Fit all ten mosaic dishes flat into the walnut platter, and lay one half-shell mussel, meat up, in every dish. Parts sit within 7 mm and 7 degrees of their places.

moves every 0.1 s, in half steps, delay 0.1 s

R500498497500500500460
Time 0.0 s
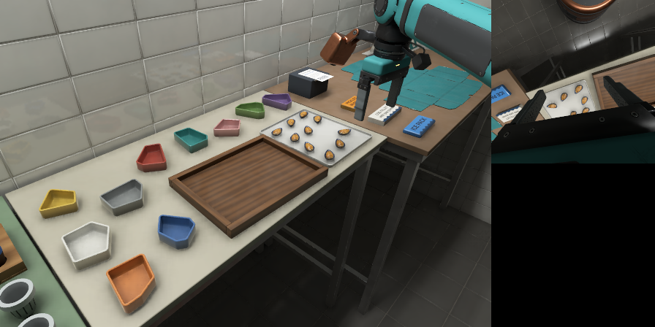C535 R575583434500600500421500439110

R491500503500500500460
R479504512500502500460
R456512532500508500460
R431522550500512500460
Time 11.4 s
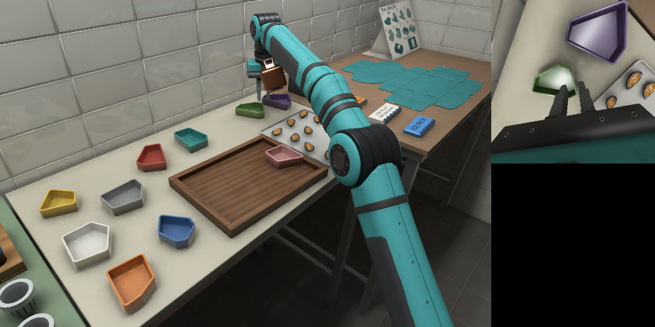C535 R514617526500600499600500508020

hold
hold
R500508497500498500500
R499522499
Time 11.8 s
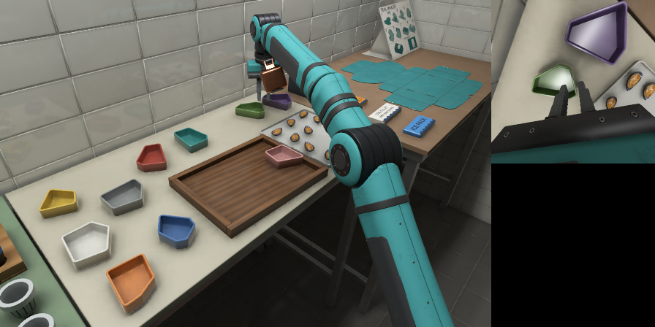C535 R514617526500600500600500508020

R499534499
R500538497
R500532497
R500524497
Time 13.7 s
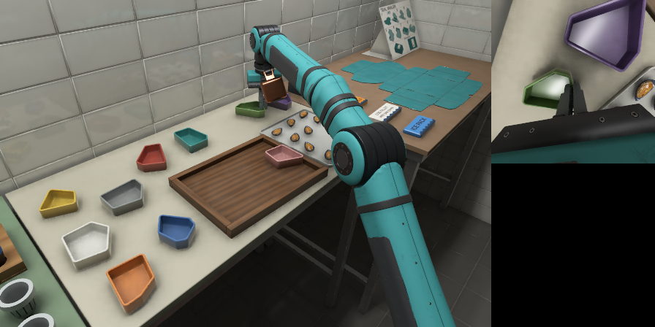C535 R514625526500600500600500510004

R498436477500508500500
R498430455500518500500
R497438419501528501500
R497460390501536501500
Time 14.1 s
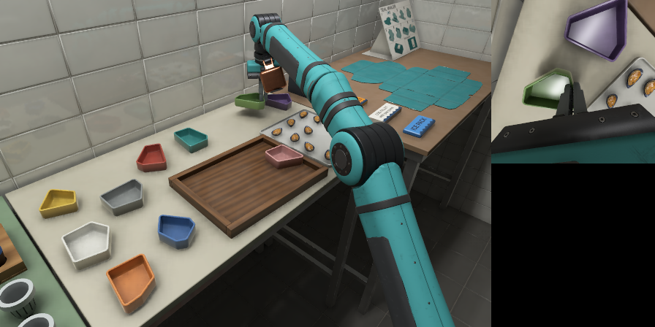C535 R514617525500600499600500507004

R496476368501544501500
R496488357500550500500
R496494351500556500500
R495496347499560501500
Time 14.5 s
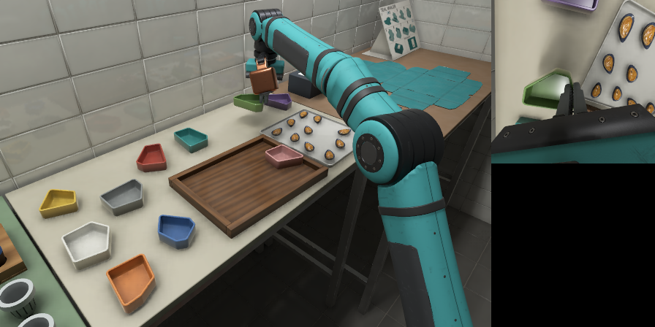C535 R513610503500600500598500479004

R496496349499564501500
R494496350499564501500
R494496350499564501500
R494496350500562500500
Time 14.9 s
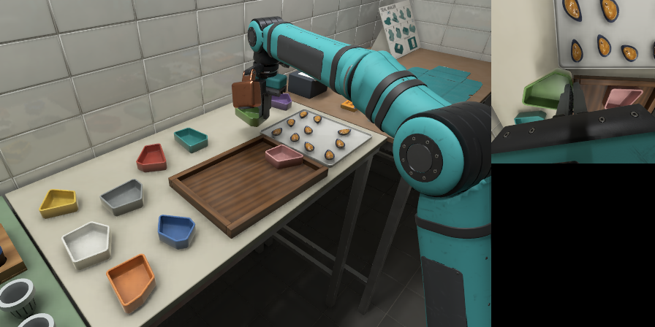C535 R513610479500600500586500448004

R496496349500560500500
R496496349500558500500
R496498351500552503500
R496502357500544503500
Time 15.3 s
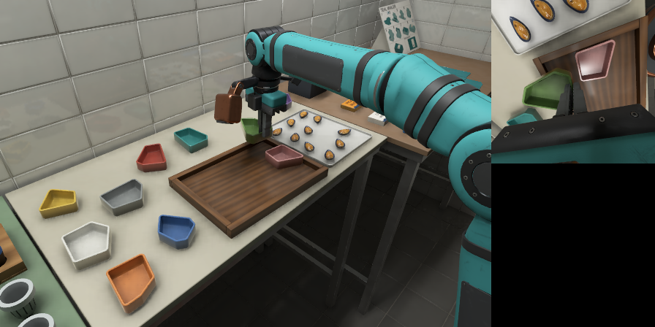C535 R512610453501600500560500420004

R497510384499532501500
R497516419499522501500
R498516458499512501500
hold
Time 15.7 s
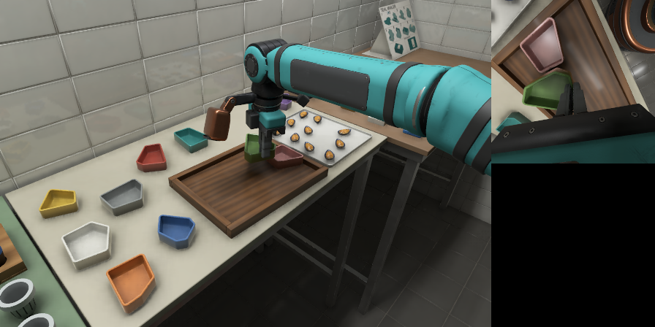C535 R511612429500600500537500407004

R502500493
hold
hold
R503506500501502499500
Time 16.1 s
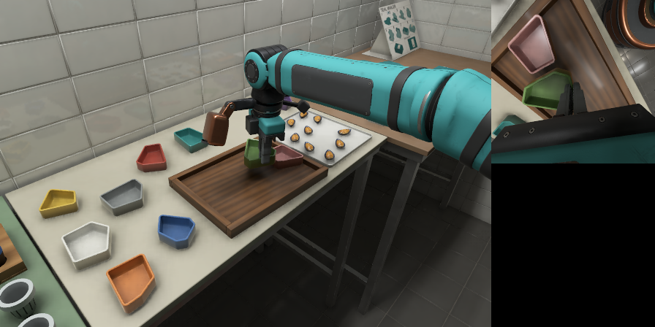C535 R511614426500600500534500406004

R504514501
R504524501
R503530500
R503532500
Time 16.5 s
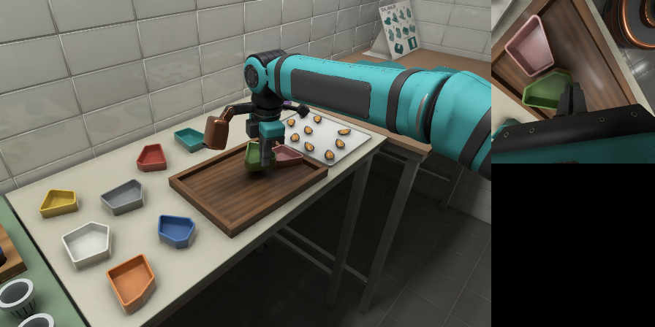C535 R512617427500600500534500406004

R504530501
R504524501
R503518500
hold
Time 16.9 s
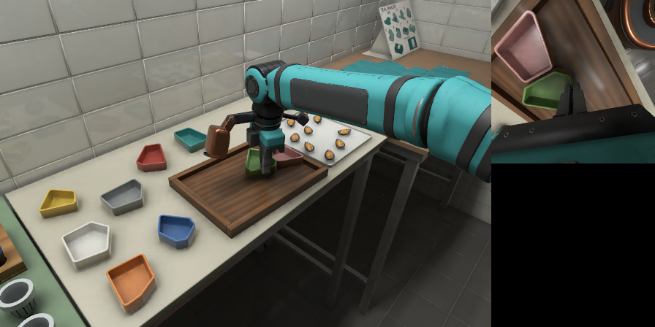C535 R512622427500600500534500406004

R501502499
hold
hold
R501500499500500500516
hold
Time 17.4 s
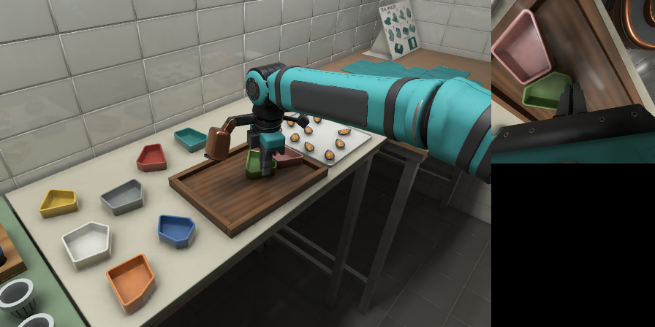C535 R512623427500600500534500406004

hold
hold
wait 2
R501488499
R501478499
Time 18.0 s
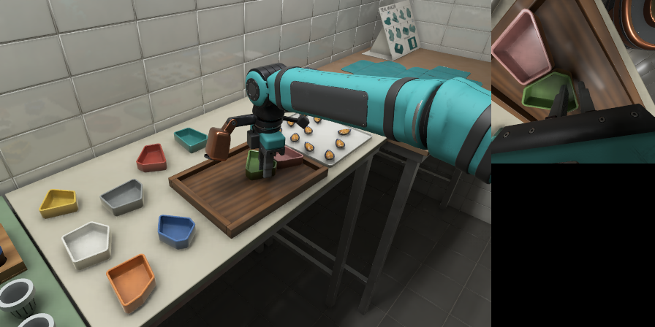C535 R512624427500600500534500406020

R501468499
R499462496500502500500
R486456483500506500500
R471454464500512500500
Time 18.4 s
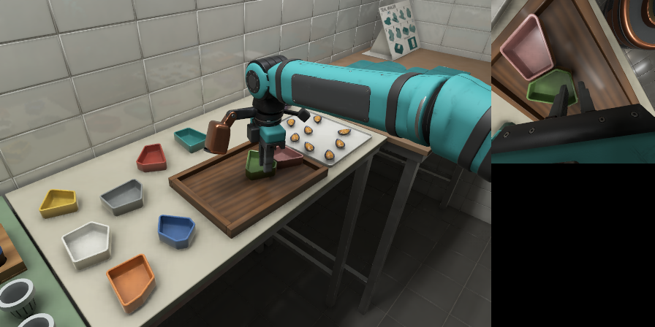C535 R512618427500600500533500406020

R448464434500522500500
R428476408500530500500
R414488394500538500500
R410494386500544500500
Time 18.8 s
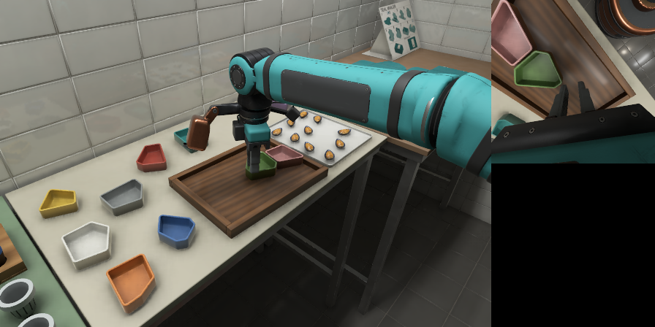C535 R502613415500600500519500402020

R409498385500550500500
R409498385499552501500
R410498386500554503500
R410498386500556503500
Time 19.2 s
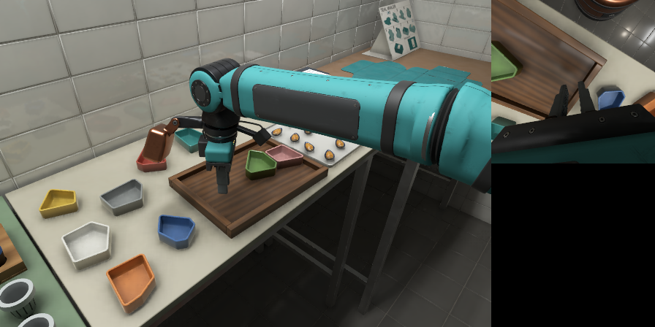C535 R486612395501600500489500401020

R410498386499556501500
R409500388499556501500
R409500388499554501500
R410498386500552500500
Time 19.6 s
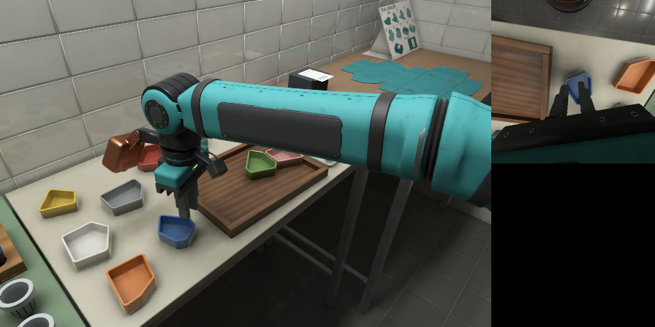C535 R470613376500600500456500410020

R410498386499550501500
R410500389499546501500
R413504392499540501500
R421510401499534501500
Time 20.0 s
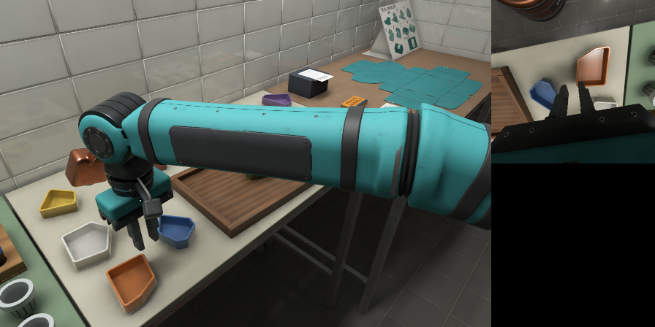C535 R456613358500600500434500425020

R441518424499524501500
R464522451499514501500
R485516476
R495508491500502500500
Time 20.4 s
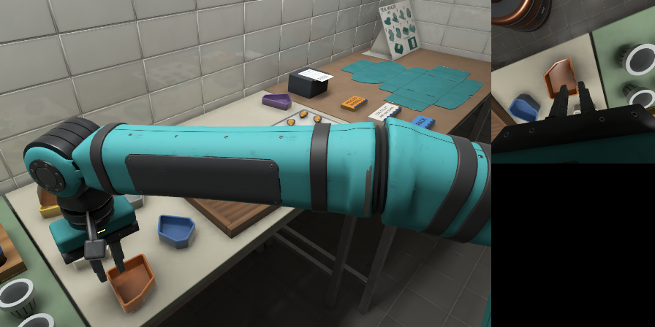C535 R444616343500600500422500437020

R500500497
hold
hold
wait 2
R504496501
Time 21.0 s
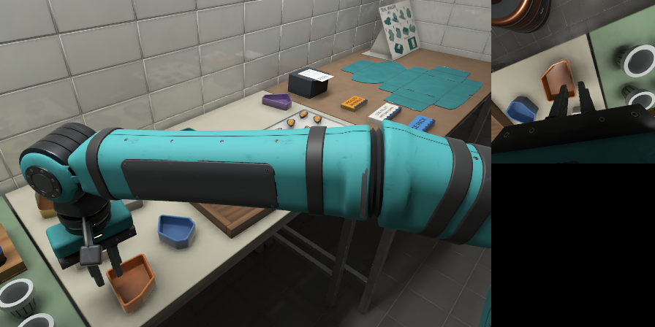C535 R443617342500600500422500437020

R506496503
hold
hold
R503498500
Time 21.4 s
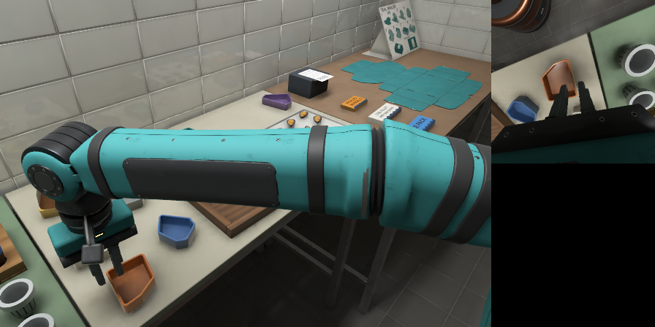C535 R444617343500600500422500437020

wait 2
R503510500
R503522500
R503534500
R504538499500502500500
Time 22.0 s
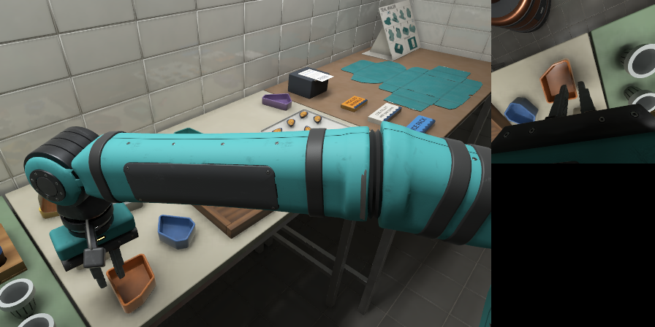C535 R444620343500600500422500437020

R503532497
R503524497
R503514500
R503506500
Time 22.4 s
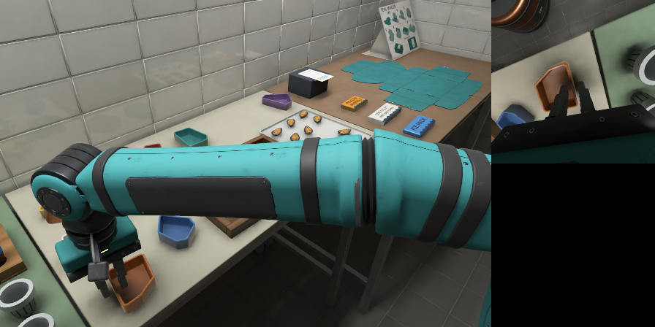C535 R444625343501600500421501438020

hold
hold
R503498500500500500480
hold
hold
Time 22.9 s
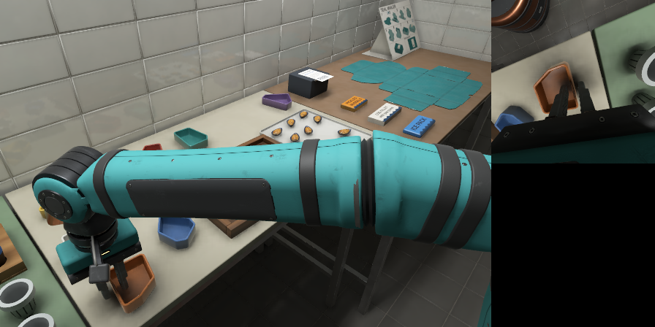C535 R444626343501600500421500438020

hold
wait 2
R503486500
R503472500
R501458499
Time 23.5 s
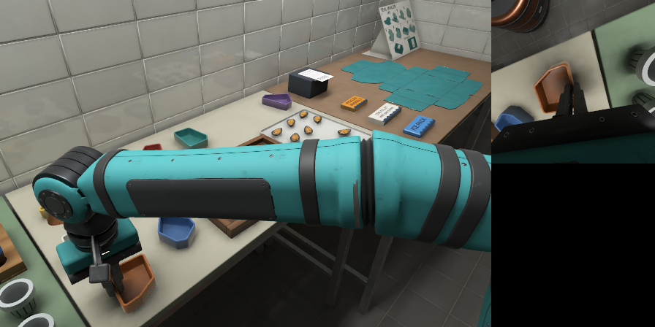C535 R444626343501600500421500438004

R504448501
R511438514501506501500
R521430536501512501500
R538440571500522500500
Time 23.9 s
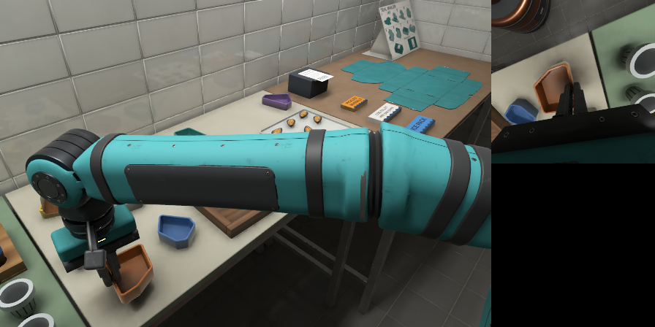C535 R444620343501600500421500438004

R553460604500530500500
R564480624500536500500
R570490630500540500500
R571496632501544499500
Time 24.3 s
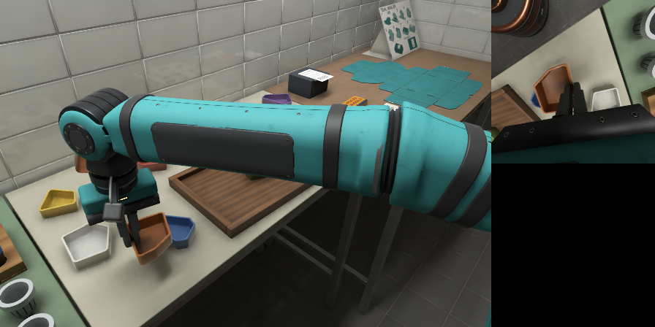C535 R452610359500600500412500453004

R571496632501548499500
R570498630501550499500
R570498630501552499500
R570498630501554499500
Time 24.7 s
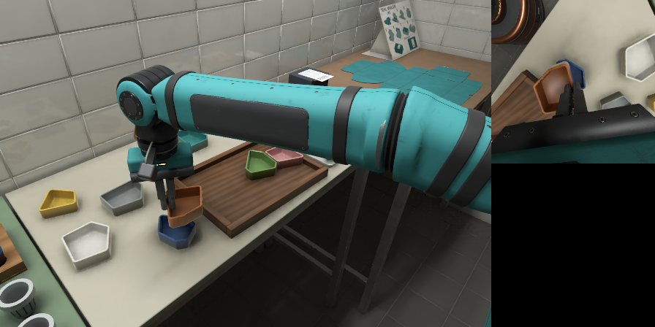C535 R463610382500600499402500479004

R571498632501554499500
R570498633501554499500
R568498631501554499500
R568498631501554499500
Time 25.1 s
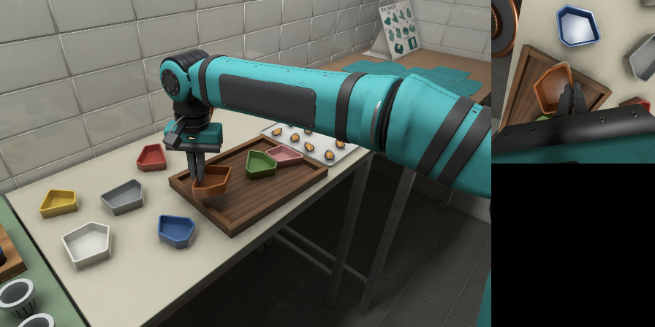C535 R474610403500600499400500508004

R570496630501552499500
R570498630501550499500
R568498631501548499500
R568500631501546499500
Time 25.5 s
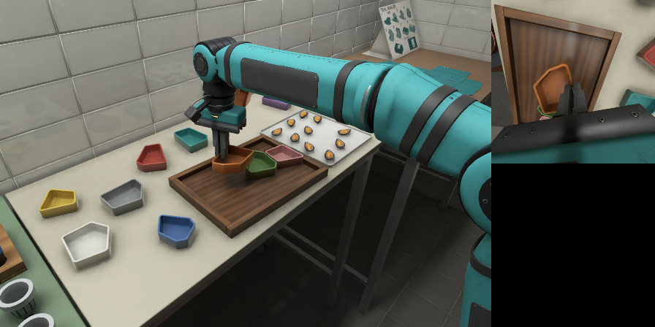C535 R487610429500600499410500543004

R568498631501542499500
R567502627501536499500
R563506617501530499500
R548514590501522499500
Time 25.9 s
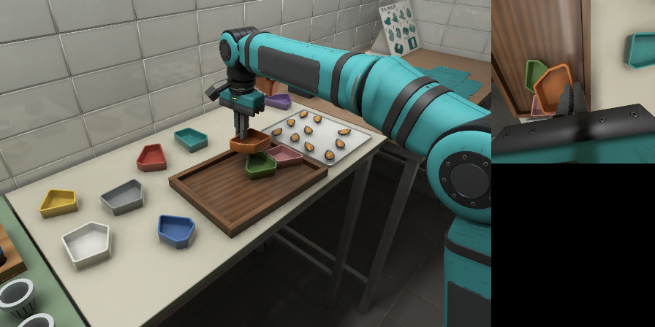C535 R498610452500600499424500565004

R531520559501516499500
R514514529
hold
hold
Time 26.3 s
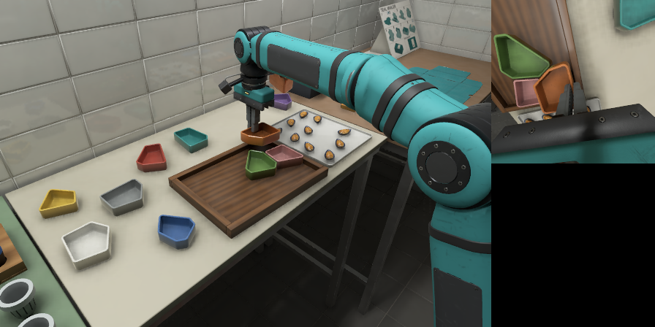C535 R505613465500600500432500573004

hold
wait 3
R499498496
hold
hold
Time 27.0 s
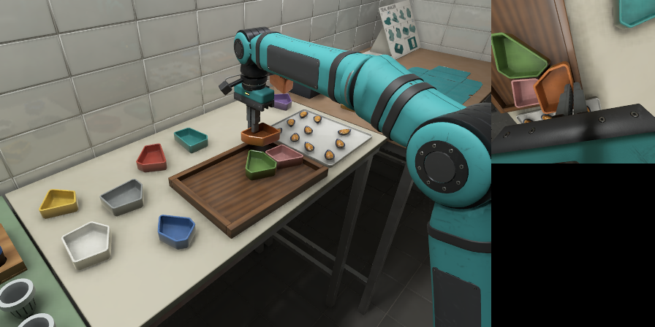C535 R505614465500600500432500573004

R500496497
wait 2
R501504496
R501512496500498500500
R503522494
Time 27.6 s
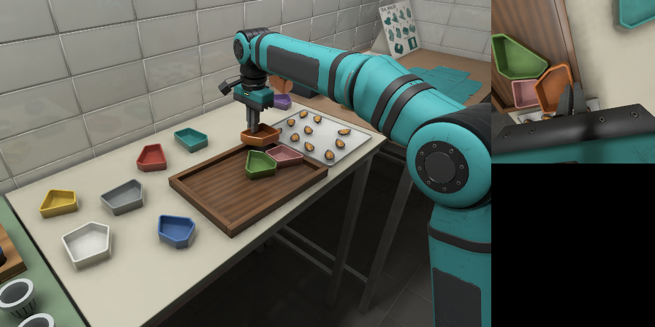C535 R504614465500600500432500573004

R504528496
R503532497
R503532497
R500524497
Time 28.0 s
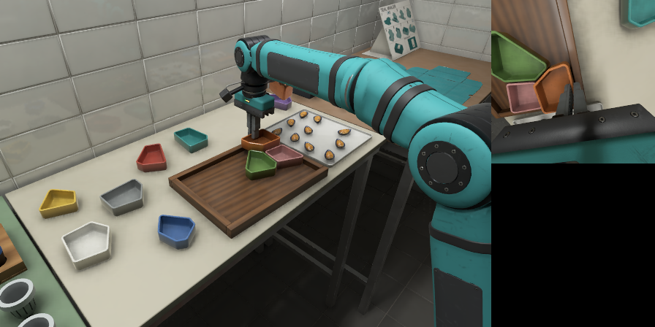C535 R505619465500600500431500572004

R500518497
R500508497
hold
hold
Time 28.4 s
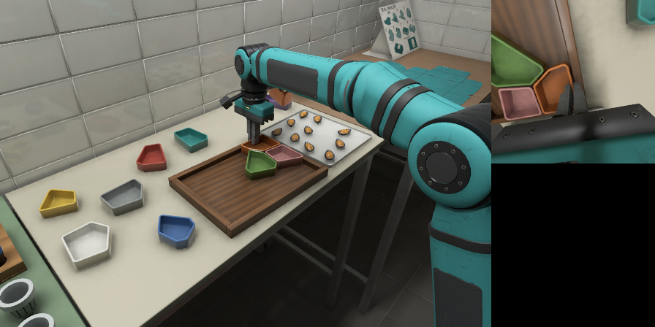C535 R505623465500600500431500572004

R501498499500500500515
hold
hold
hold
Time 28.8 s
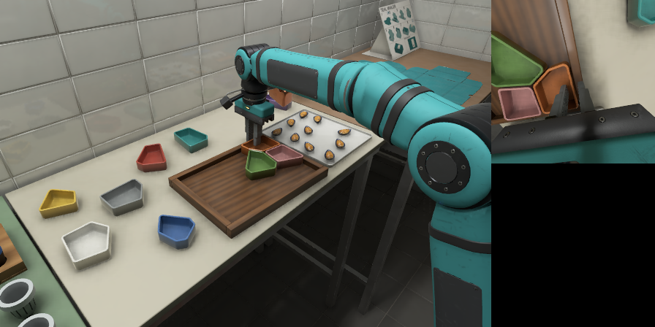C535 R505623465500600500431500572019

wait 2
R500488497
R500480497
R500470497
R497464497
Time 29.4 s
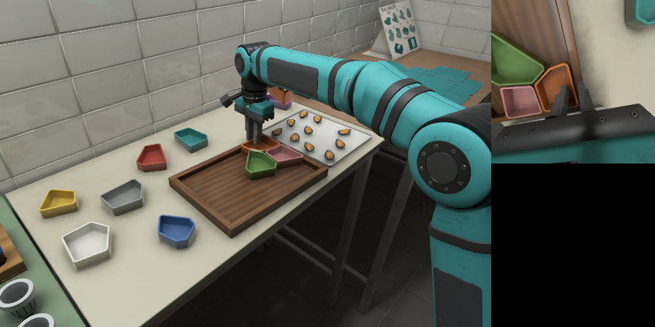C535 R505622465500600500431500572019

R484458498
R463456499
R428464500
R398476501500498500500
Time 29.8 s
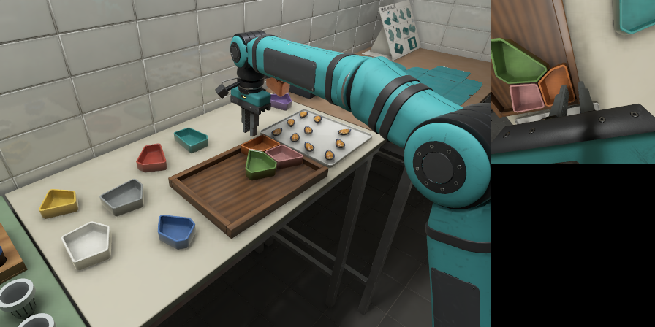C535 R501615465500600500431500573019

R378488500
R373496500
R378504498501498501500
R391510499
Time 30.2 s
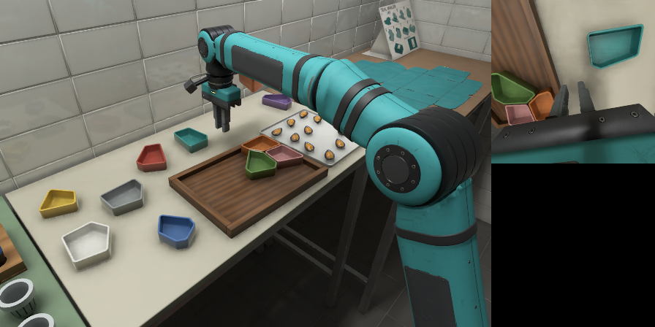C535 R480613465501600500430501572019

R422518500
R452520499
R480514500
R493504498
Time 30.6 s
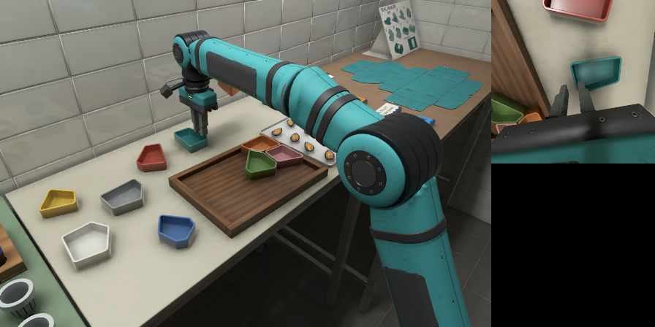C535 R467616465501600500430500571019

hold
R501498499
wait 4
R503496500
hold
hold
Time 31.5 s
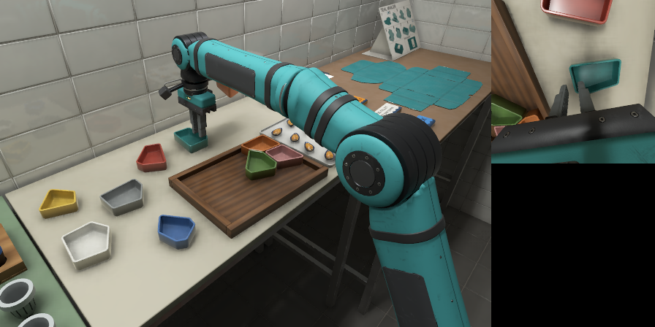C535 R466617465500600500430500571019

hold
R501510499500498500500
R501522499
R503534500
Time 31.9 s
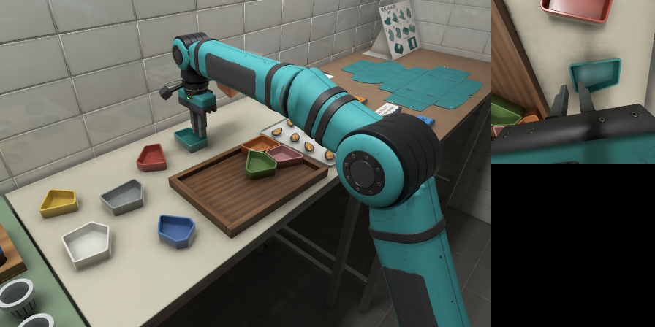C535 R466618465500600500430500571019

R503538500
R501534499
R501526499
R501514499
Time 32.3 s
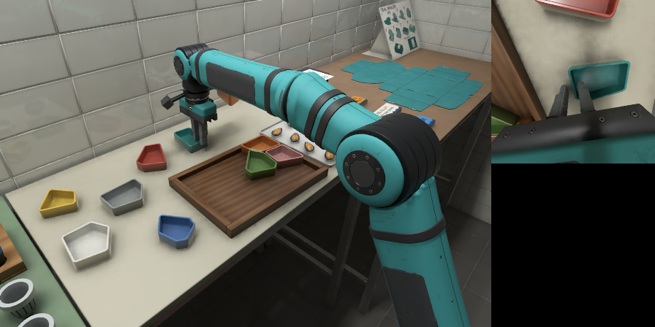C535 R466624465500600500429500571019

R501506499
hold
hold
hold
R501498499500500500480
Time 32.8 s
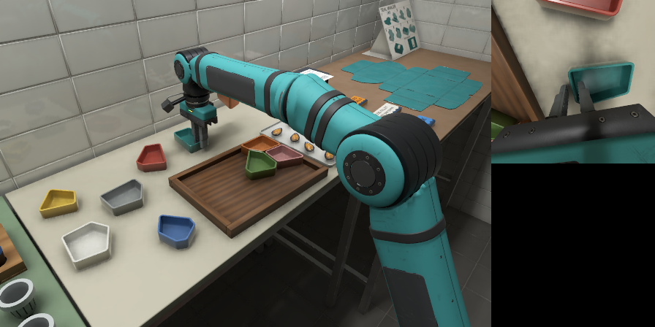C535 R466626465500600500429500571019

hold
hold
hold
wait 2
R500486500
